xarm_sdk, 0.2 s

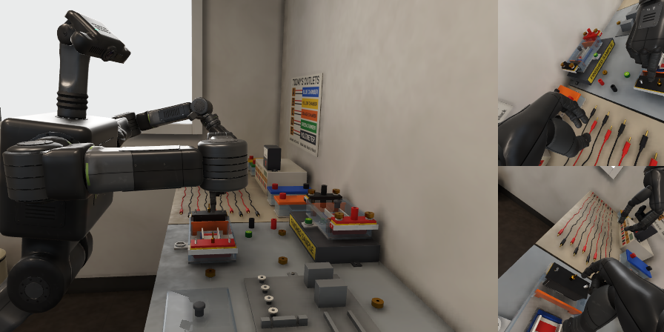R 368 197 107, -2 -2 -100, 5 100 -2, 55, tips 15 -1 125, 15 94 125, 6 44 75, -10 40 66, -21 39 59. L 417 432 192, 0 0 -100, -86 50 0, 15, tips 15 -32 124, 24 -62 126, 6 -62 125, -10 -40 66, -22 -39 60. Base. Camera 326 -903 442, 13 97 -19, 99 -13 3
right.set_servo_cartesian([368.5, 196.6, 107.1, -178.9, -1.1, 177.0])
right.set_gripper_position(486)
right.move_thumb(15.3, -0.9, 124.5)
right.move_index(15.4, 94.3, 125.5)
right.move_middle(6.2, 43.7, 74.5)
right.move_ring(-9.8, 40.1, 65.7)
right.move_little(-21.5, 39.3, 59.0)
left.set_servo_cartesian([417.4, 431.5, 192.2, -180.0, 0.2, -120.2])
left.set_gripper_position(134)
left.move_thumb(14.8, -31.7, 124.1)
left.move_index(23.6, -62.0, 125.7)
left.move_middle(6.4, -61.8, 124.8)
left.move_ring(-9.9, -39.8, 65.9)
left.move_little(-21.6, -39.1, 59.8)
base.move(0.0, 0.0, 0.0)

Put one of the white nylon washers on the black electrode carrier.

right.set_servo_cartesian([386.6, 141.6, 107.4, -179.1, -1.0, 172.5])
right.set_gripper_position(365)
right.move_thumb(15.3, 9.5, 115.5)
right.move_index(15.4, 82.2, 113.4)
right.move_middle(6.2, 43.7, 74.4)
right.move_ring(-9.9, 40.0, 65.8)
right.move_little(-21.2, 39.4, 58.3)
left.set_servo_cartesian([417.4, 431.0, 192.1, -180.0, 0.2, -120.2])
left.set_gripper_position(135)
left.move_thumb(14.8, -31.8, 124.0)
left.move_index(23.5, -62.4, 125.3)
left.move_middle(6.3, -61.9, 124.8)
left.move_ring(-9.9, -39.8, 65.8)
left.move_little(-21.3, -39.4, 59.1)
base.move(-0.1, 0.1, 0.0)
